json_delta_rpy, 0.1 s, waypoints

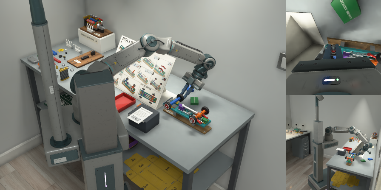R 190 -531 77, -5 58 -81, -86 -45 -26, 14. Base. Camera -1190 162 1134, 78 -26 -57, -32 -95 0

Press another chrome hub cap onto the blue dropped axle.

{"arm": {"position": {"x": -2.5, "y": 5.6, "z": -2.2}, "rotation": {"roll": 0.1, "pitch": 0.0, "yaw": 0.0}, "grip": 0.00}}
